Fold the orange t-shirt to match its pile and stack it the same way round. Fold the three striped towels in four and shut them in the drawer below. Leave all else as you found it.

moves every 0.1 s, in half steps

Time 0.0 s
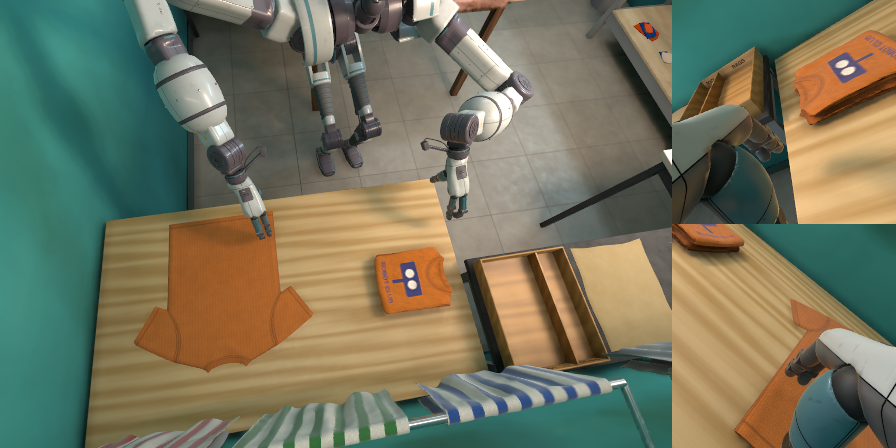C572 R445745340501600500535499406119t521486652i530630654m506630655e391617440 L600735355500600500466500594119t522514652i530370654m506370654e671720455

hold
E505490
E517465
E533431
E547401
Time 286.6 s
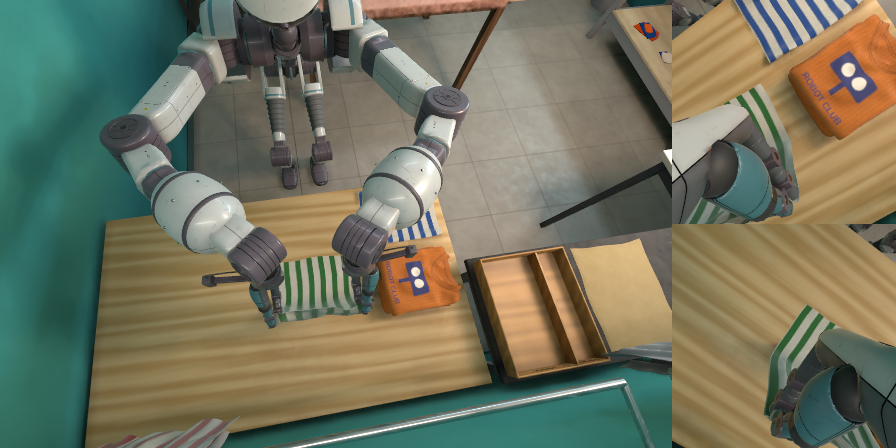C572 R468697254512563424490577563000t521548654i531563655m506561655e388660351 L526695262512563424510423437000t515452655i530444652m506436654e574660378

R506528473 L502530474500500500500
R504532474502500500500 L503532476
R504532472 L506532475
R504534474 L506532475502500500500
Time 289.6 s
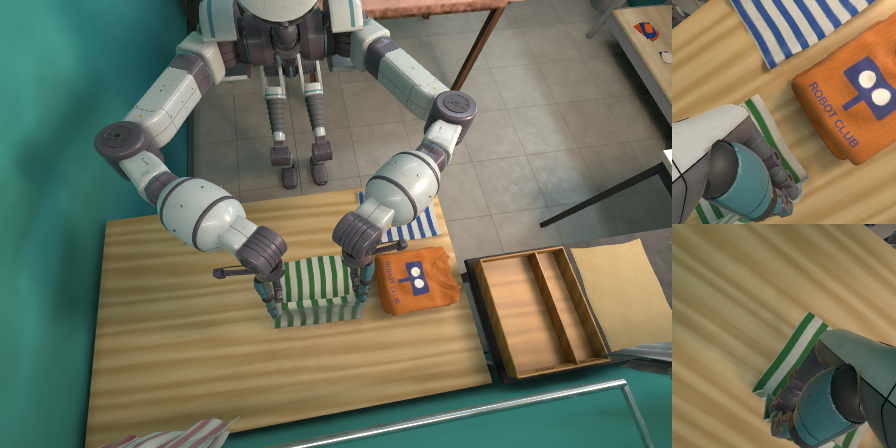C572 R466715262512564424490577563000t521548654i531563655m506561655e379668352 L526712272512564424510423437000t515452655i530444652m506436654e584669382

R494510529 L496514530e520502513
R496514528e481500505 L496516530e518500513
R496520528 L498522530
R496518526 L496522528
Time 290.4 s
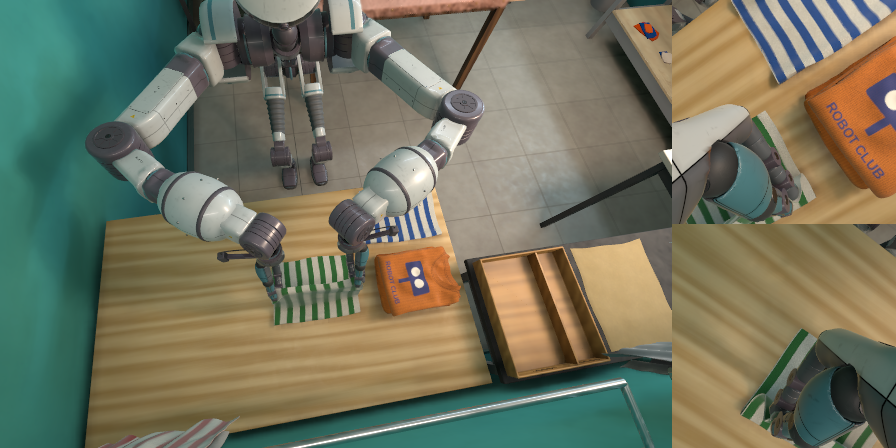C572 R464724273512564424490577563000t521548654i531563655m506561655e370671354 L524722283512564424510423437000t515452655i530444652m506436654e591673386

R496530526 L496534526
R496530526 L498532526e515508510
R494530525e487506504 L496530526
R494528525 L496526526
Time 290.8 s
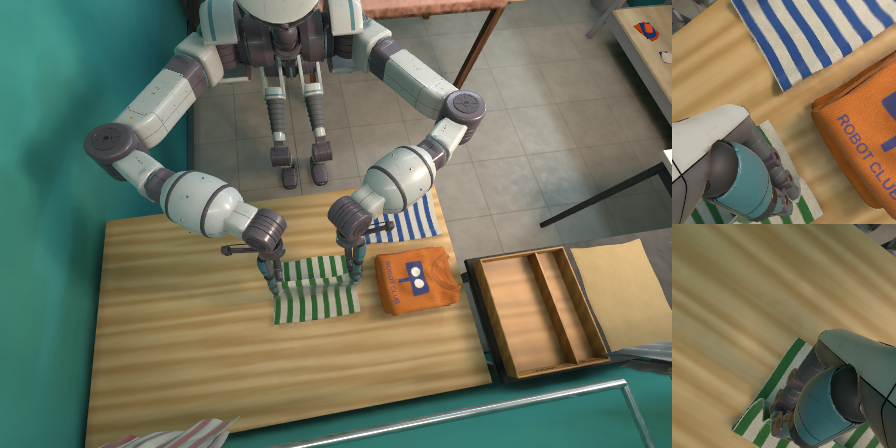C572 R463730279512564424490577563000t521548654i531563655m506561655e367674355 L524729289512564424510423437000t515452655i530444652m506436654e594675388

R496524526502500500500 L496528526
R496528526 L496528526
R496528526 L496530526
R494528525 L496530526502500500500
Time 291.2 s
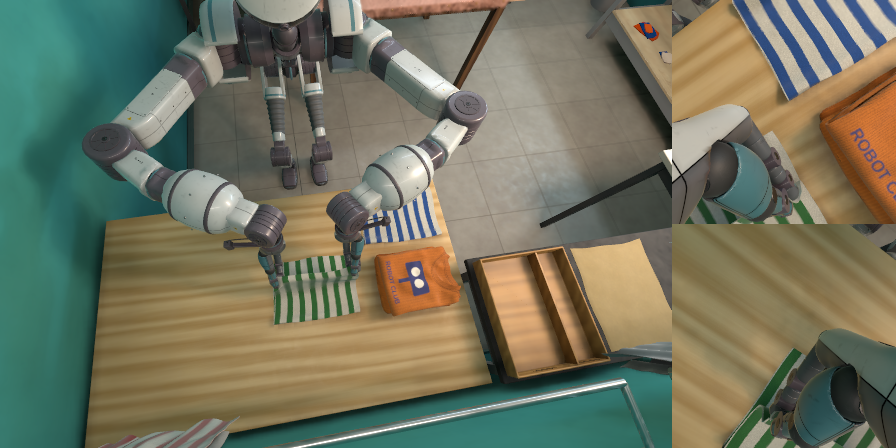C572 R462735284512565425490576564000t521548654i531563655m506561655e365676356 L523734294512564424510423437000t515452655i530444652m506436654e596677390

R495526523 L496530526
R497526524502500500500 L496526526502500500500
R496526526 L498528526
R496526528 L498528526504500501500
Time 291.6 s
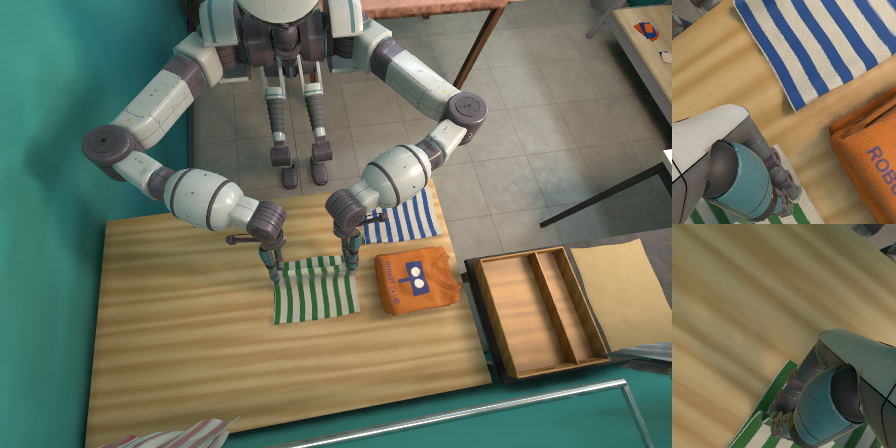C572 R461740289512565425490576564000t521548654i531563655m506561655e362678357 L522740299512565425510424436000t515452655i530444652m506436654e598680392

R494526527502500500500 L496528528
R494526529504500501500e491504505 L494526529504500501500e509506507
R494524529506500501500 L495526532504500501500e511504510
R496524528 L496524528504500501500
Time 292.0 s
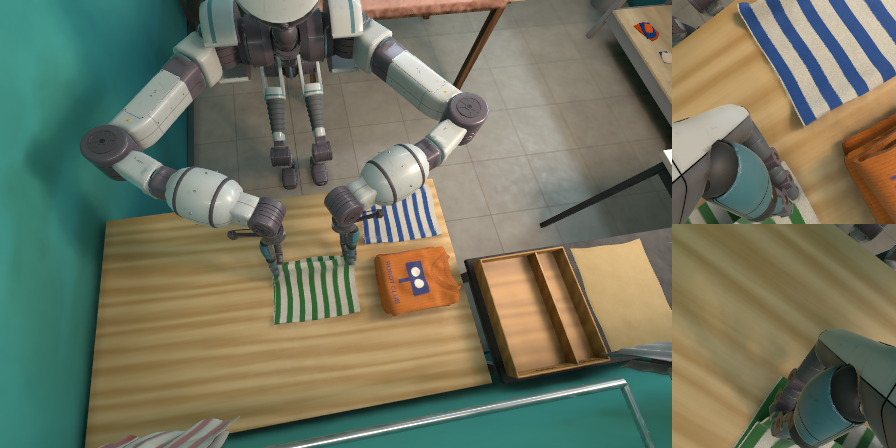C572 R460746295512567427490574566000t521548654i531563655m506561655e360679358 L521745305512567426510425434000t515453655i530444652m506436654e600682393

R497526520504500501500 L499528522506500501500t508476492
R499524508506500501500 L499526510
R500520498 L500522498506498501500
R501512496504500501500 L501514494
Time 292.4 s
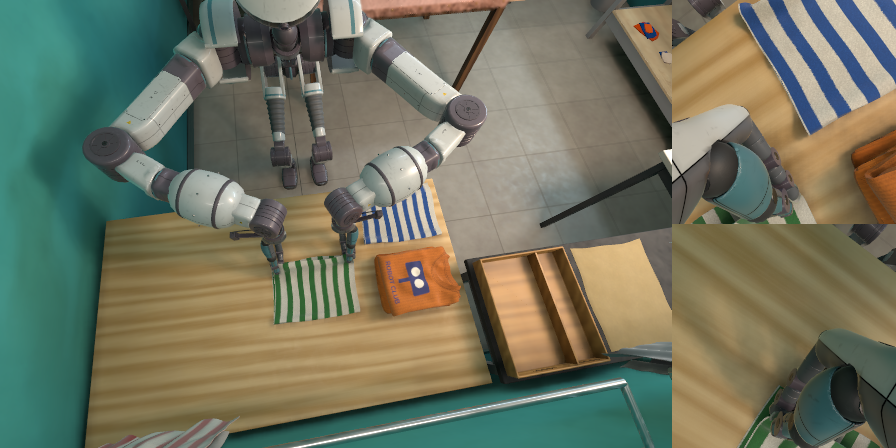C572 R460750296511569428489572568000t521548654i531563655m506561655e360682358 L521750307512569429511428432000t515453654i530445652m506436654e600684393

R500506498
hold
hold
hold
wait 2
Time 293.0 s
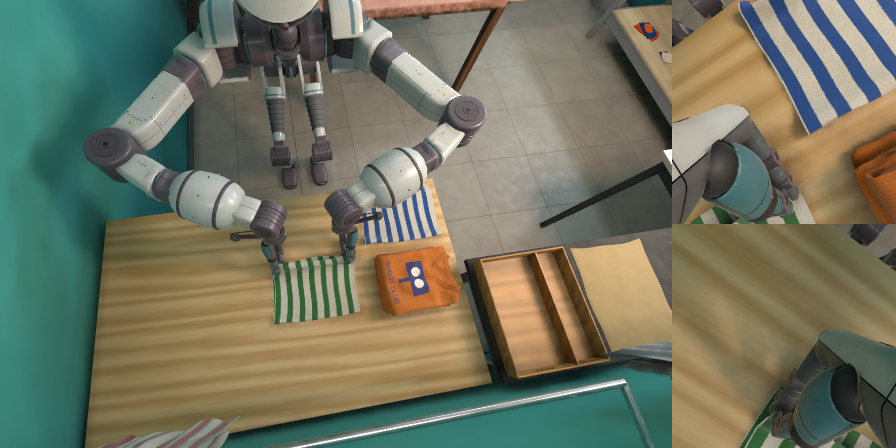C572 R460750296511569429489572569000t521548654i531563655m506561655e360682358 L521751306512569429511428431000t515453654i530445652m506436654e600685393

hold
R500498500t502517494i499490496m500497498 L502498500t508480494i500503499m500503499
R500496500t501506497i499504500m500505499 L502496500t507492497i500492502m500496500
R500494500t500495499i499510500m500514500 L500494500t506505498i500488501m500489500
Rt500490500i499511499m500514500 L500494500t506509499i500483502m500488501
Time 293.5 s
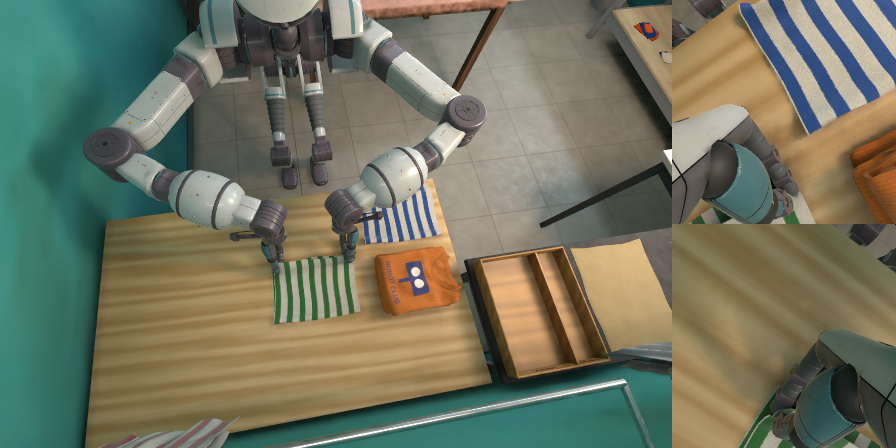C572 R460750296511569429489572569002t521547653i530569655m506570654e360682358 L521750307512569429511428431001t518454653i530437654m506429654e600684393

R498496502t501488500i500513499m500512500 L500496502t506511500i500480501m500490501
R497498504t500494500i500506500m500505500 L501498504i500485500m500496500
R493498507 L501500508t501502500i500495500m500499500
R490500511 L502500512t500499500
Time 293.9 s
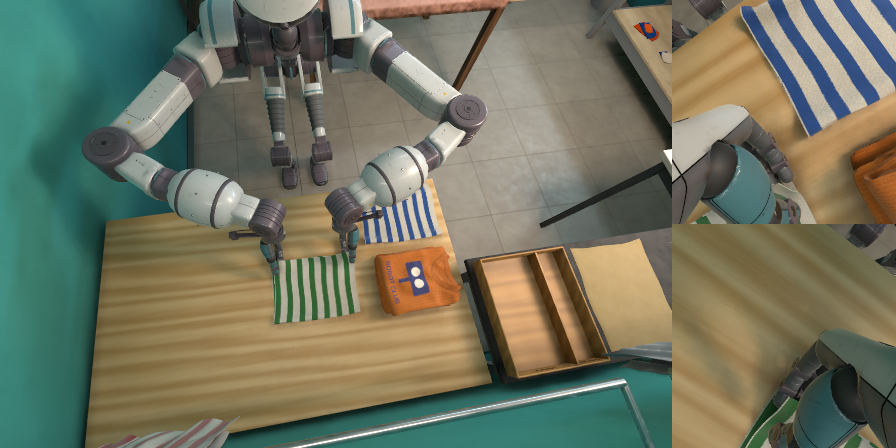C572 R459749297511569429489572569019t521538653i530578655m506578654e359682358 L521749308512569429511428431020t522462653i530421655m506423654e600684393

R484500512 L504500515t499499500i500502500
R482500512 L506500517
R478500513 L506500517
R480500513 L506500517
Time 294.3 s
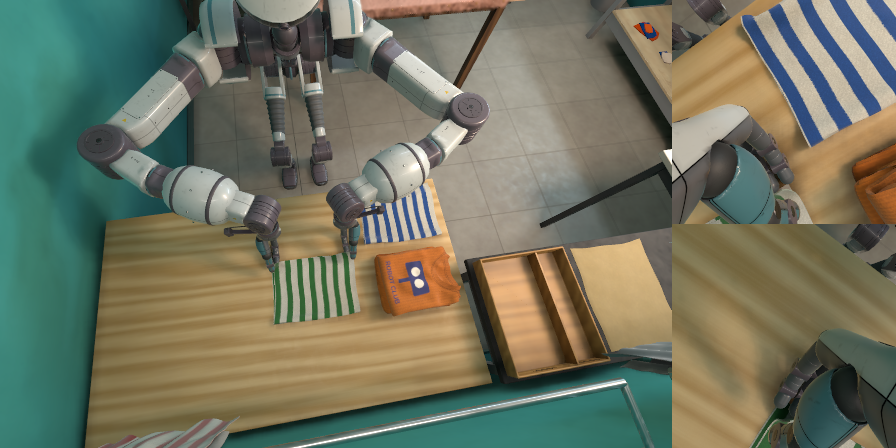C572 R456749300511569429489572569019t521538653i530577655m506578654e356682360 L522749311512569429511428432019t521462653i530422654m506423654e602684395

R478498515 L507498519
R478496513 L507496519
R478492515 L507492519
R480488515e478488513 L506488517e510488512
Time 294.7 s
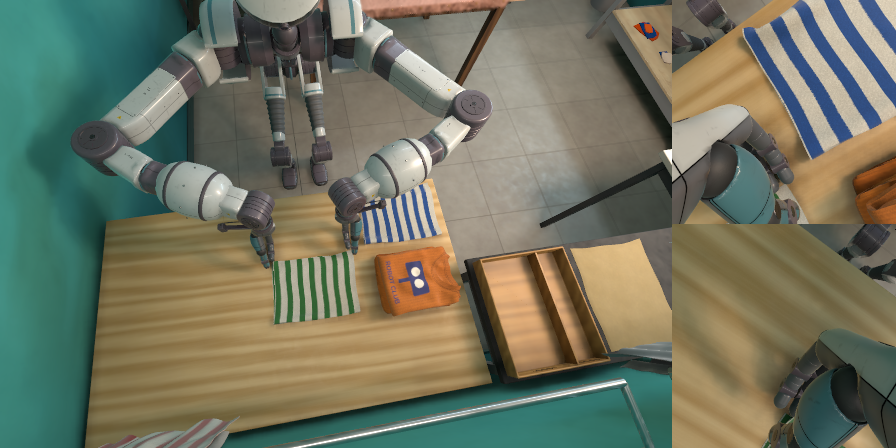C572 R451748303511569429489572569019t521538653i530577655m506578654e351682363 L524748315512569429511428432019t521462653i530422654m506423654e605684398

R478484511 L508482515
R482480510 L506480513
R489484506 L503486508
hold
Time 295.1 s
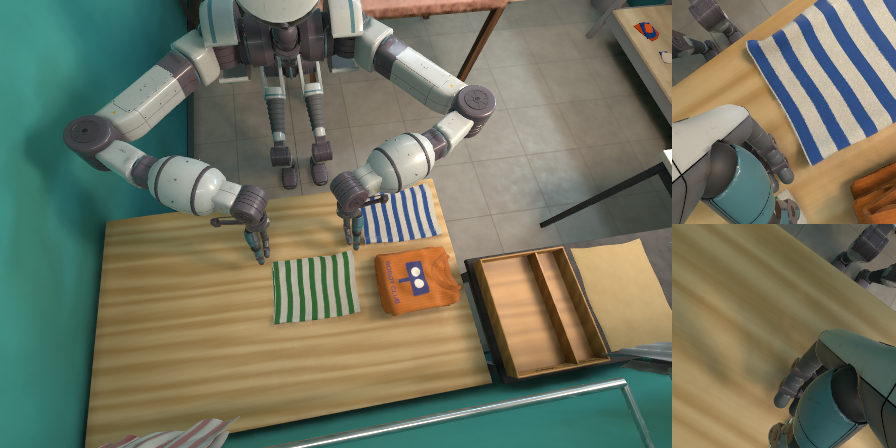C572 R448745304511569429489572569018t521538653i530577655m506578654e348679365 L524745317512569429511428432019t521462653i530422654m506423654e607682400

L500500500
hold
hold
R503482496494500499500t500497500i500503500m500503500 L495482495494502499500t500504500i500496500m500496500
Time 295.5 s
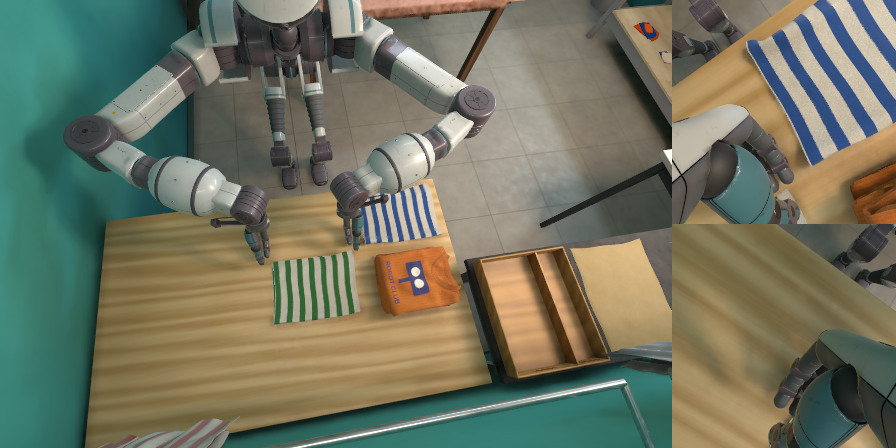C572 R448745304511569429489572569019t521538653i530578655m506578654e348679365 L524745317512569429511428432019t521462653i530422654m506423654e607682400

R503464492488500498500t500493500i500507500m500507500 L489466492490502499500t500507500i500493500m500492500
R506444487484500498500t500490500i500510500m500510500 L482446485484500498500t500510500i500490500m500490500
R507436483482500497500e497472506 L480440483480500497500e495470495
R510432475478500497500e495470505 L479436477478500497500
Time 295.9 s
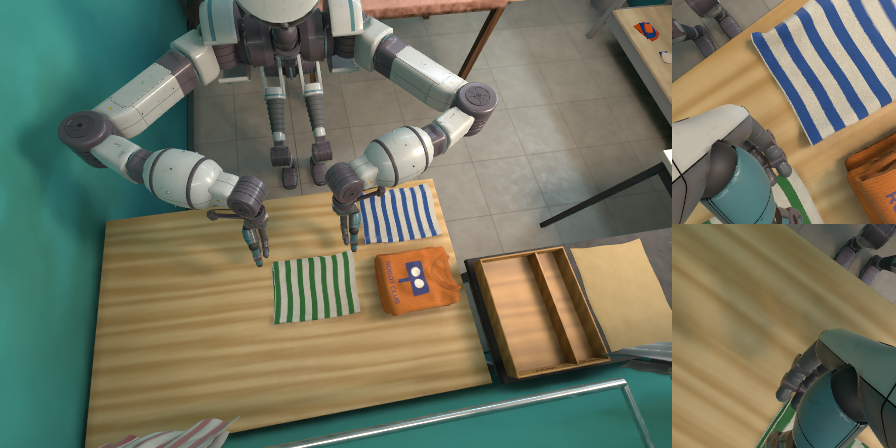C572 R449733301512561421491580560038t521529653i530587655m506588654e347676366 L521734314513560421509420440039t521471653i530412654m506412654e606678399

R508436473476500497500e499474504 L482438473478500497500
R509440469474500496500 L482442469476502497500
R509442463474500496500 L485442465472502496500
R510444459472500496500 L487446462472500496500
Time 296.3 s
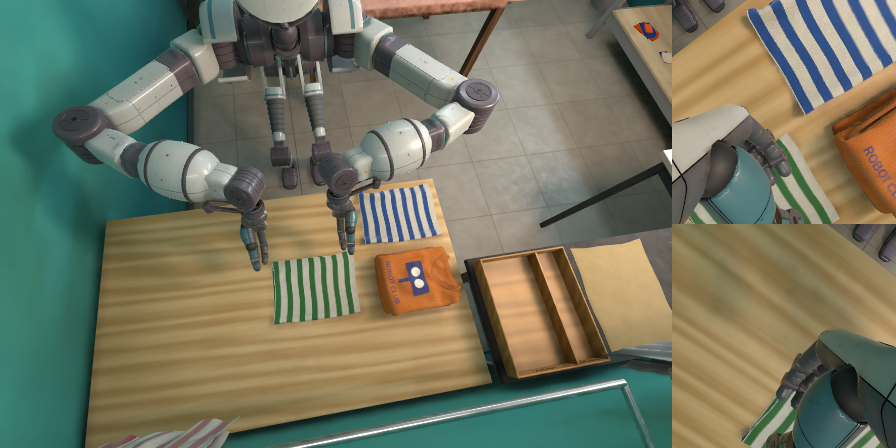C572 R451721294514546412493589546039t521528653i530588655m506588654e347672366 L518721307513546412507411455040t521472653i530412654m506412655e604673397

R511444453470500496500 L488444456470500496500
R510446447470500496500 L491446448470500496500
R510450443470500496500e511488495 L492446444468500495500
R513452439470500496500 L492450442468500495500e484486488
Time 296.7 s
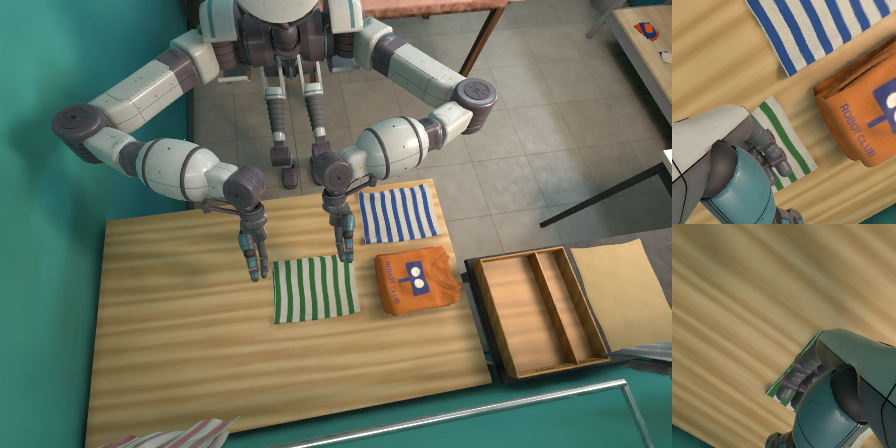C572 R454709283514527405496596527039t521528653i530588655m506588654e348670366 L516710296515527405504404474040t521472653i530412654m506412655e601671395

R513456439470500496500 L492454442468500495500e487486490
R511462439470500496500 L494460441470500496500
R509466439470500496500 L496466443470500496500
R511474439470500496500 L496474445470500496500
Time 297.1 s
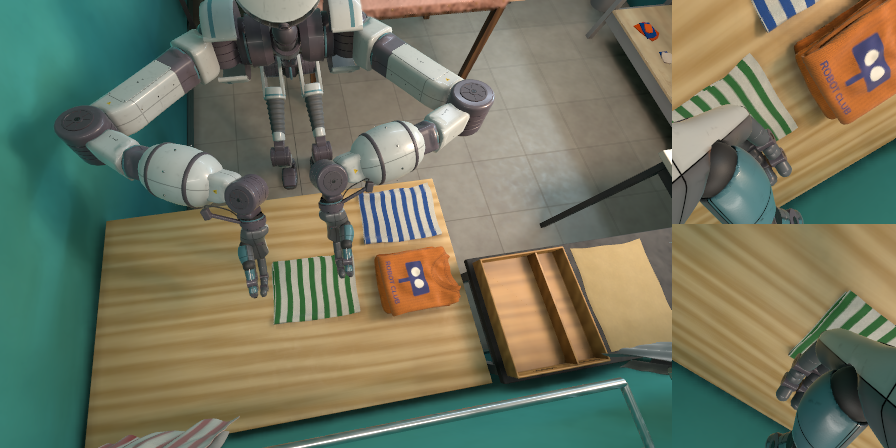C572 R456700270515508401499600507039t521528653i530588655m506588654e351670364 L515701284516506401501400494040t521472653i530412654m506412655e598669392

R511480441470498496500 L498480447468500495500
R510484443471496494500 L499484449469498493500
R508486445471496494500 L499488451471494494500
R506488444469496493500 L497488453471494494500
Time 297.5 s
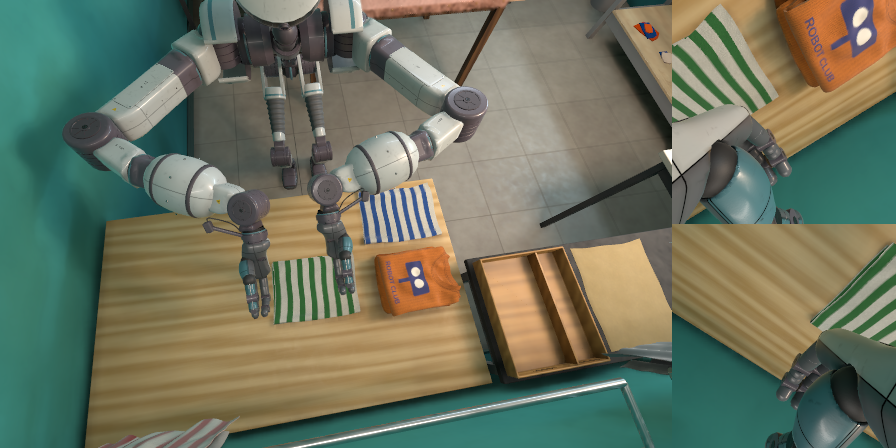C572 R458695259516487402503599488039t521528653i530588655m506588654e353674362 L515696274518486403497401514040t521472653i530412654m506412655e594672389

R508490445468496495500 L497490451471494494500
R508490443468496495500 L499492451471494494500
R510490443469494493500e514528490 L501494450471492494500e469518475
R508494443471494494500 L501494450471492494500e471514478
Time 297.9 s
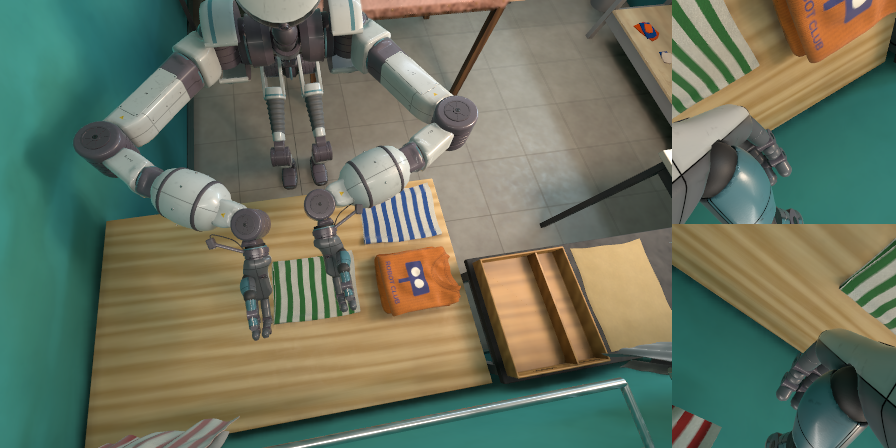C572 R461692247518466408508594467039t521528653i530588655m506588654e355680360 L515693264522466409491406533040t521472653i530412654m506412655e589676384

R506496444471494494500 L501496452471494492500
R506498444468496495500 L501498454471494492500
R508502447470496496500 L505502454473494494500
R509504455474496496500 L503504462477496495500
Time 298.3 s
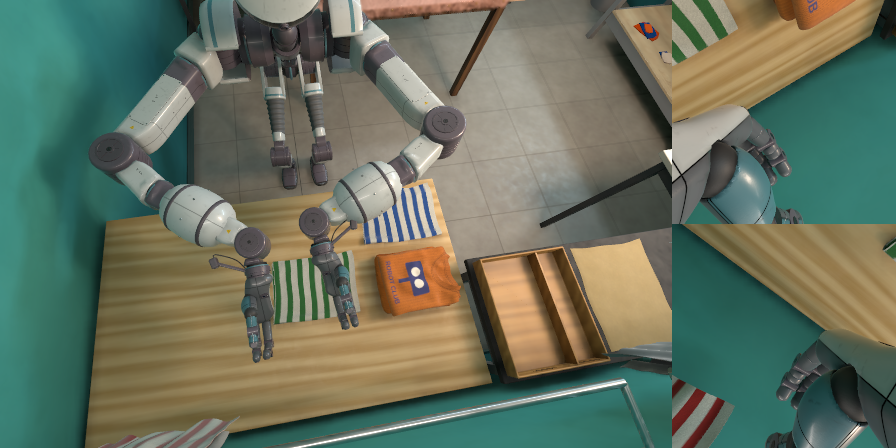C572 R462690236519448417512585450039t521528653i530588655m506588654e360687358 L515691255524448418486415550040t521472653i530412654m506412655e582680379

R505506466482496497500 L504506472482496495500
R502504484490498499500 L500504488
L501500496496500499500
hold
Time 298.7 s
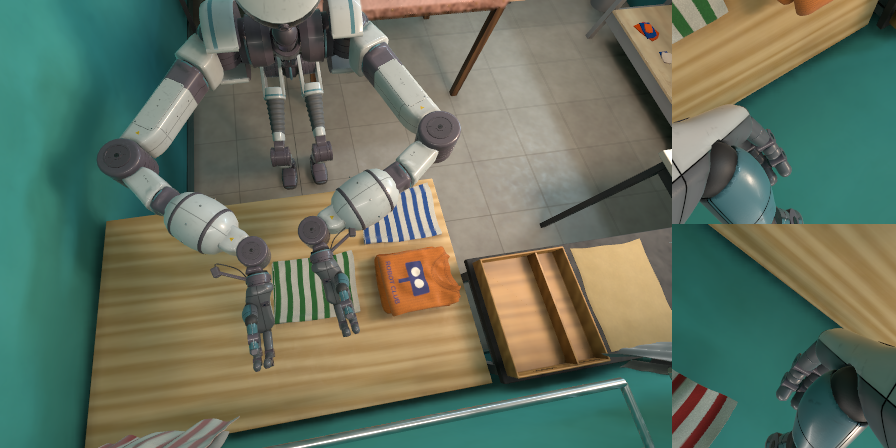C572 R463690234519443420513582444039t521528653i530588655m506588654e362692357 L516692253523443422484418555040t521472653i530412654m506412655e579683378

R500500500
hold
hold
B500500499
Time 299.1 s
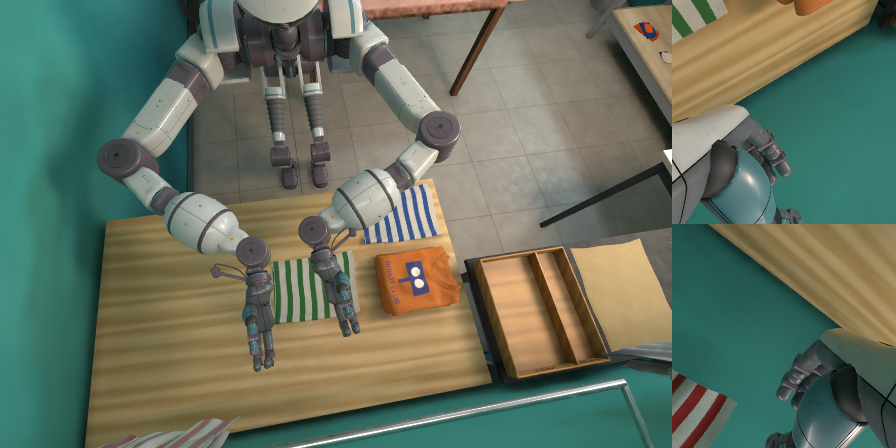C572 R463690233519443420513582445039t521528653i530588655m506588654e362692357 L516692252523443421484418555040t521472653i530412654m506412655e580683378

B503501489
B508502472
B513503453
R494506495 B516503440
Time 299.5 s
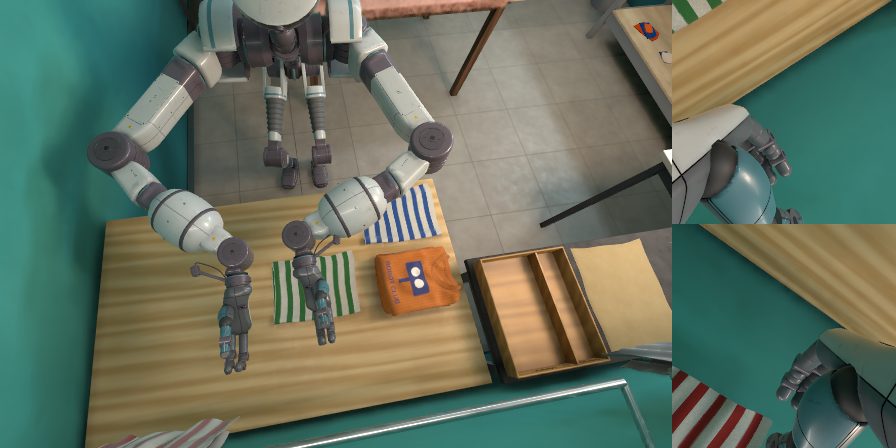C572 R441690231512443419508582444039t521528653i530588655m506588654e354692361 L496692246516443420489418556040t521472653i530412654m506412655e573683368

B517503437
B516503444
B512502459
B506501478
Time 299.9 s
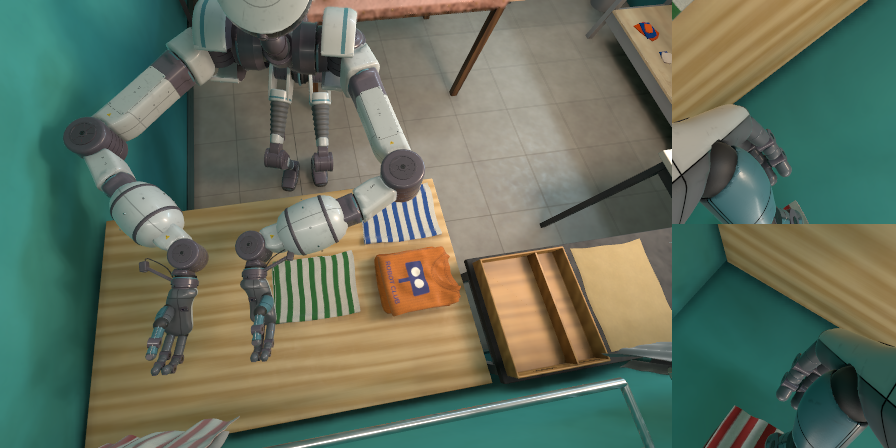C572 R404691231501443418500582443039t521528653i530588655m506588654e335692374 L460692238505443418497418557040t521472653i530412654m506412655e552683346

hold
hold
hold
hold
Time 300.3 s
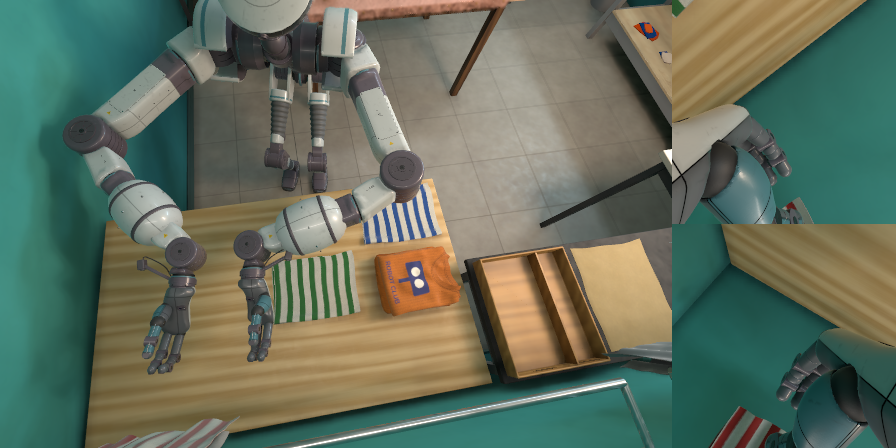C572 R404690232501443418500582443039t521528653i530588655m506588654e334692375 L460692238505443418497418557040t521472653i530412654m506412655e551683345

hold
hold
hold
hold
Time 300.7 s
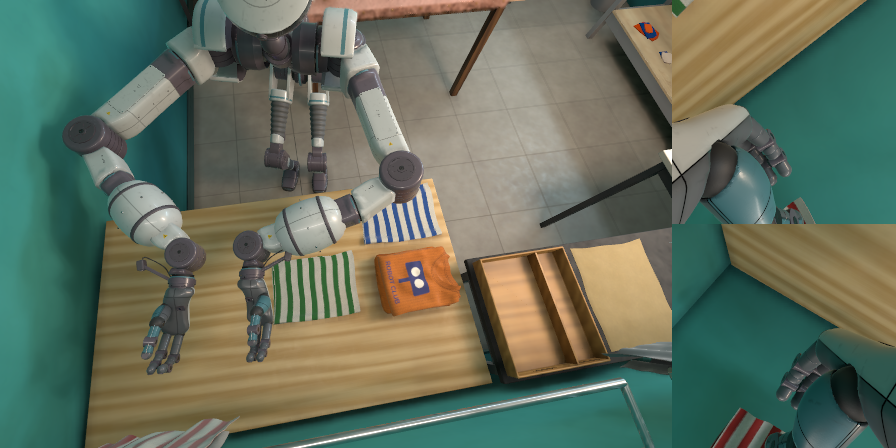C572 R404690232500443418500582443039t521528653i530588655m506588654e334692375 L460692238505443418497418557040t521472653i530412654m506412655e551683345

R497498490498500500500 L493498493498500500500
R492498481496500500500 L486496483496500500500
R487496469492500501500 L479496472492500499500
R487494465490500499500 L477494466492498499500
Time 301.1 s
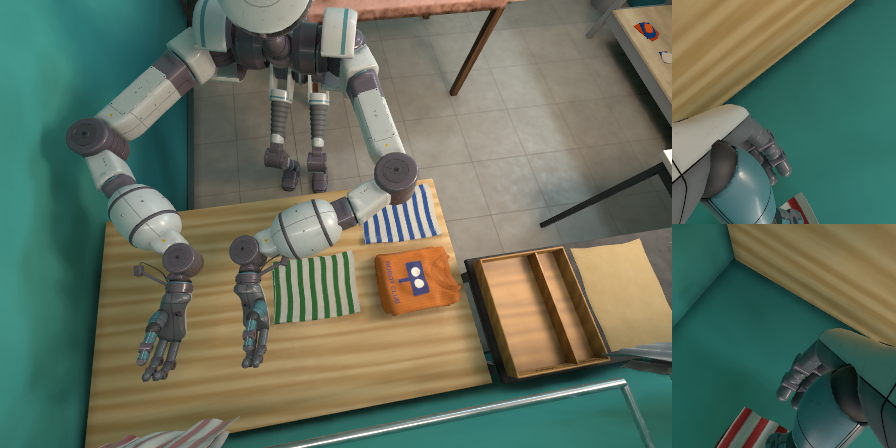C572 R402689227500440420500580440039t521528653i530588655m506588654e336693374 L457691234505439421497420561040t521472653i530412654m506412655e548684344

R488492461490498499500 L477494464490498499500
R488490461490498501500 L479490464490500499500
R489490463490498501500 L485492465490500499500
R493492463490500501500 L487490465492500499500
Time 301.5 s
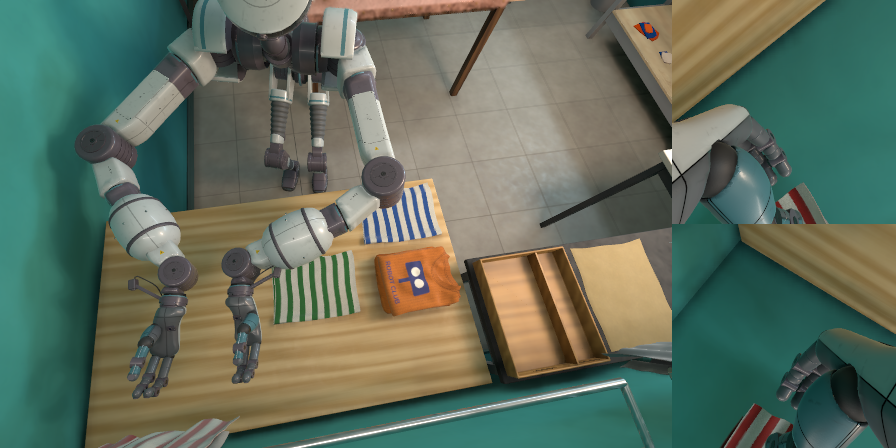C572 R400687220501434425501575434039t521528653i530588655m506588654e340697371 L453689227505434425496425566040t521472653i530412654m506412655e540686342

R493490463492500499500 L489492465492500499500
R494490460492500499500 L491488463490500499500e467498495
R497488462492498499500 L495490464492500501500
R497490462494500501500 L499486464494500501500
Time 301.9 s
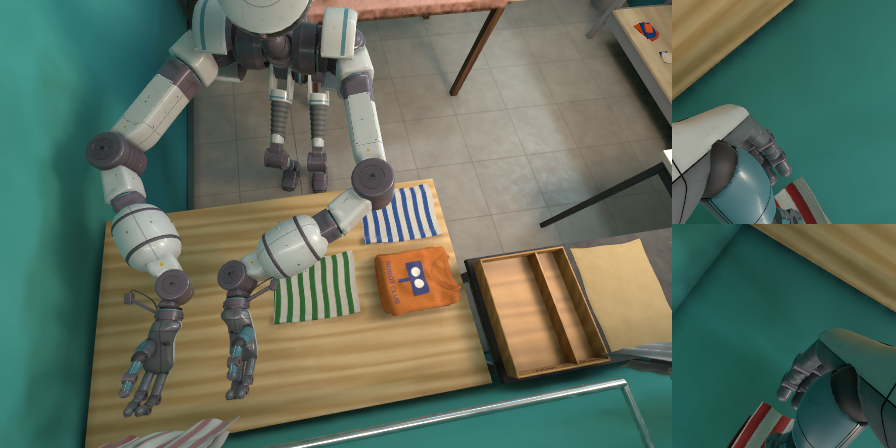C572 R399685212501430429502571430039t521528653i530588655m506588654e346700368 L452686220505430429495429570040t521472653i530412654m506412655e533686341

R499488464 L501488464
R501486462 L505486461
R503484462 L503486464
R501484462500500500500 L503486464
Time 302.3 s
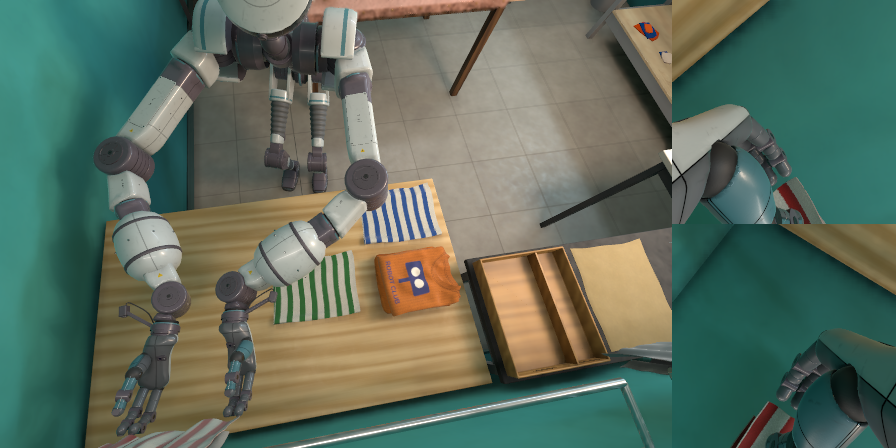C572 R399682204501429429501571429039t521528653i530588655m506588654e353699363 L452683212505429430495430571040t521472653i530412654m506412655e529686340

R501484464 L503482464
R501480466 L503480464
R501476472 L501474472
R502470478 L502472480
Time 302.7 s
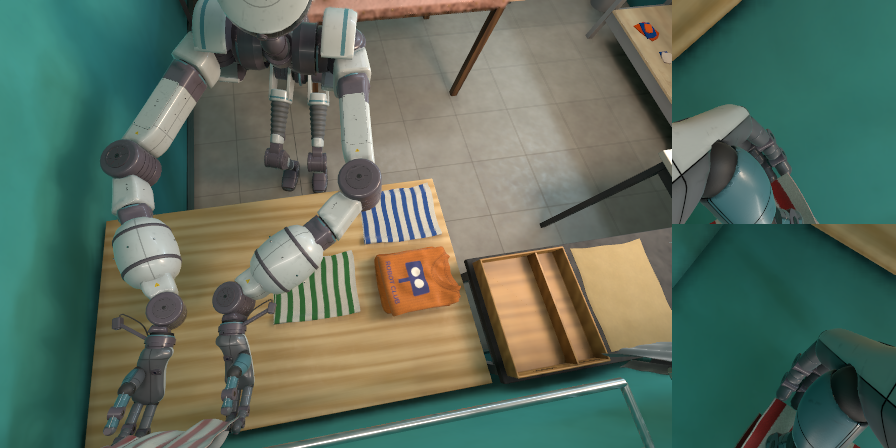C572 R399678198501429429501571429039t521528653i530588655m506588654e360697360 L453679205505429430495430571040t521472653i530412654m506412655e524685340

R499472488e511474493 L503472488
R499476494 L499478494
R500486498 L500488498
L498496500
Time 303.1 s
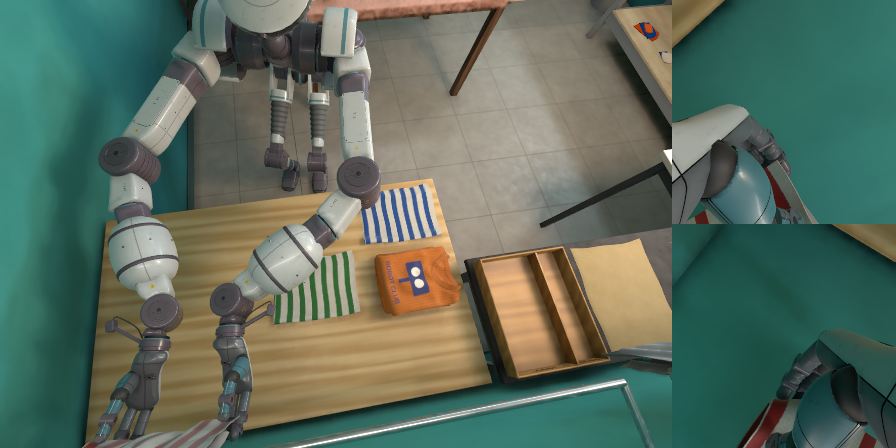C572 R399674197501429429501571429039t521528653i530588655m506588654e362694359 L453675204505429430495429571040t521472653i530412654m506412655e523683340

L500500500
R500502500
hold
hold
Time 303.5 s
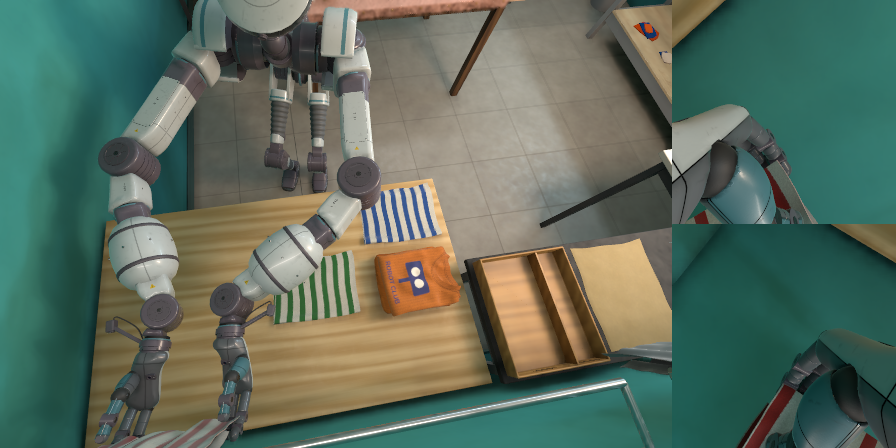C572 R399674197501429429501571429039t521528653i530588655m506588654e362693359 L453675204505429430495429571040t521472653i530412654m506412655e523683340

hold
hold
R500502500t500503500i500497500m500498500 L500502500t500497500i500502500m500502500
R500504498t500506500i500494500m500495500 L500504500t500494500i500504500m500505500
R500506498i500494500 L500506498i500504500m500505500
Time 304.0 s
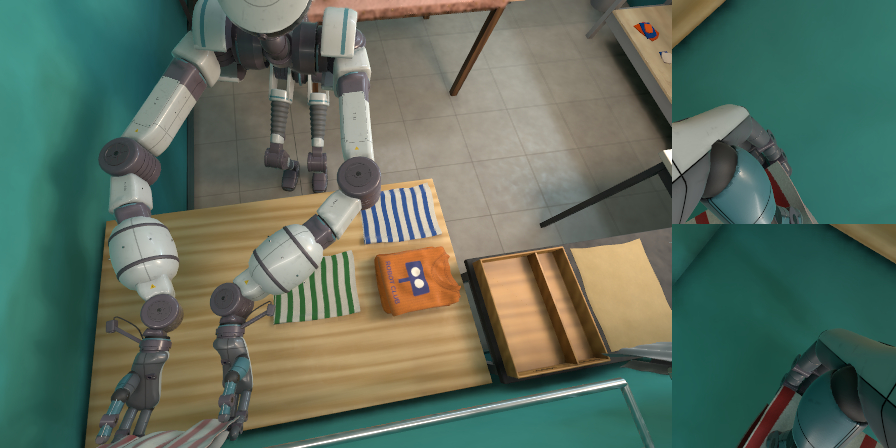C572 R399674196501429429501571429032t521532653i530584655m506585654e362694359 L453676204505429430495429571033t521468653i530415654m506415655e523683340

Rt500504500i500494500m500495500 L500506498t500495500i500504500m500505500
R500504500t500503500i500494500m500495500 L500506498t500496500i500504500m500505500
R500504500t500503500i500494500m500495500 L500506500t500497500i500504500m500505500
R500506500t500503500i500494500m500495500 L500506500t500496500i500504500m500505500e498494500
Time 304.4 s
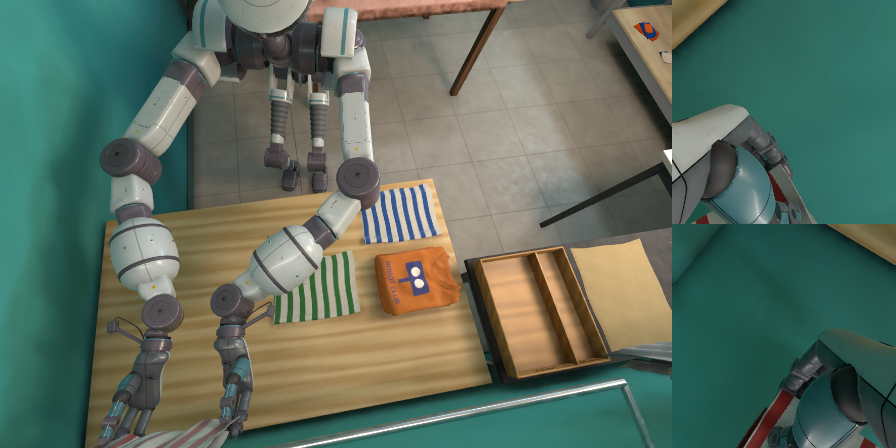C572 R399675196501429429501571429021t521536653i530577655m506579654e362694359 L453677204505429430495429571023t521464653i530419654m506421655e523684340

R500504498t500504500i500494500m500495500 L500506498t500496500i500505500m500505500e498494500
R500504498t500504500i500494500m500495500 L500504498t500496500i500505500m500505500
R500504498t500504500i500493500m500495500 L500504498t500496500i500505500m500505500
R500504500t500504500i500493499m500495500 L500502500t500496500i500505500m500505500
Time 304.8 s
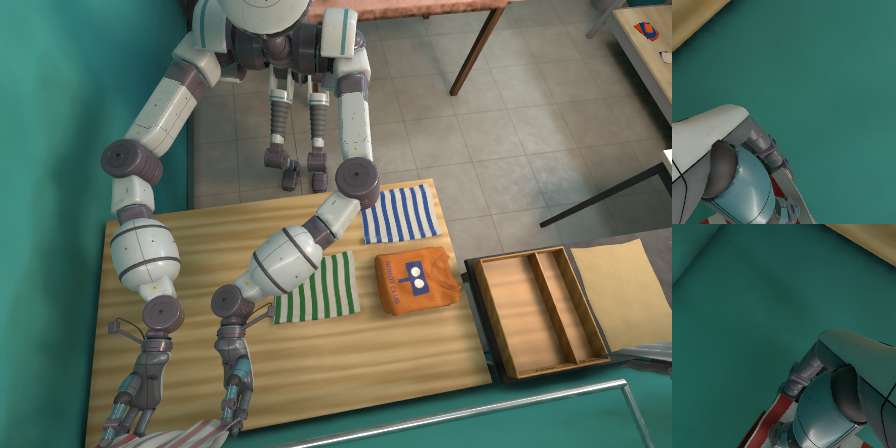C572 R399676196501429429501571429010t521540653i530569655m506573655e362695358 L453678204505429430495429571012t522459653i530425655m506427655e522683340

R500504500t500504500i500493499m500495500 L500504500t500496500i500505500m500505500
R500506500t500504500i500494499m500495500 L500506500t500496500i500505500m500505500
R500506498t500504500i500495500m500495500 Lt500496500i500505500m500505500
Rt500505500m500495500 L500504498t500495500i500505500m500505500
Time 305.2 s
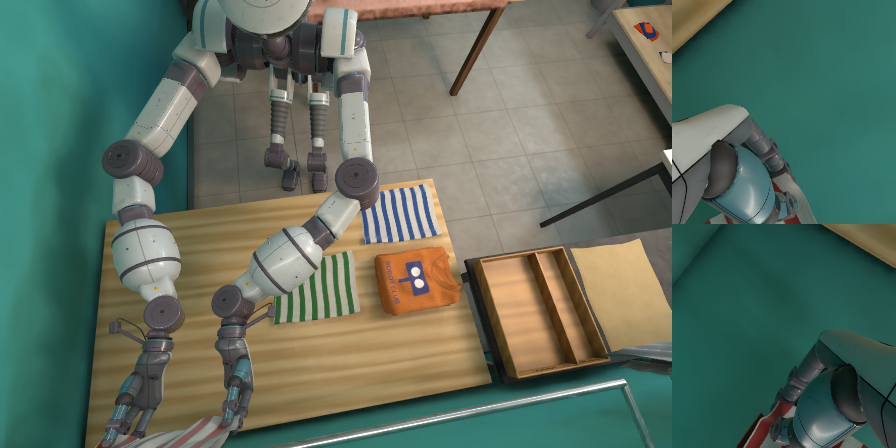C572 R399677196501429429501571429000t521544653i530563655m506566655e363696358 L453679204505429430495429571001t522454653i530431655m506434655e522684340

Rt500505500m500495500 Lt500495500i500505500m500506500
Rt500507500m500495500 Lt500495500i500506500m500505500
Rt500508499 Lt500494499i500507499
Rt500506498i500495498m500499499 Lt500496499i500504499
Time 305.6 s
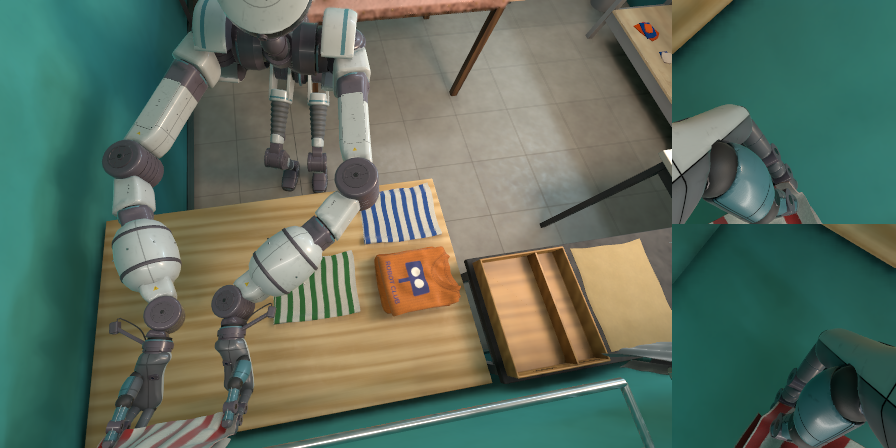C572 R399677196501429429501571429000t521546655i530565656m506562655e363696358 L453679204505429430495429571000t522454654i530435656m506437656e522684339

Rt501512496i499491497m500497498 Lt500490497i500508497m500504498
Rt501516495i499488496m500495498 Lt501484495i499510496m500506497
Rt502517495i499487496m500495498 Lt501482494i499512495
Lm501506497
